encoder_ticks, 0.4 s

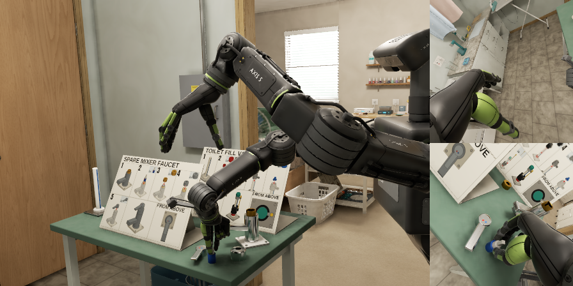R joints 89 -1 -121 43 -89 98 -36, 578 -135 47, 0 0 -100, -19 -98 0, 12, tips 15 32 125, 24 59 126, 6 59 125, -10 40 66, -21 40 59. L joints 109 31 -69 80 73 -98 44, 568 164 421, 0 0 -100, -100 0 0, 96, tips 15 12 123, 21 -106 124, 4 -106 125, -13 -107 122, -28 -104 102. Torso joints 462. Base. Camera 425 1043 572, 11 -98 -16, -99 -10 -5
3062,2034,669,2540,1032,3163,1639,12,15,32,125,24,59,126,6,59,125,-10,40,66,-21,40,59,3287,2404,1261,2956,2874,934,2554,96,15,12,123,21,-106,124,4,-106,125,-13,-107,122,-28,-104,102,462,0,0,2048

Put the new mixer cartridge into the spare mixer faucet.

3061,2034,670,2540,1032,3163,1639,11,15,31,124,24,61,125,6,52,125,-10,40,66,-21,40,59,3287,2404,1261,2956,2874,934,2554,96,15,12,123,21,-106,124,4,-106,125,-13,-107,122,-28,-104,102,462,0,0,2048
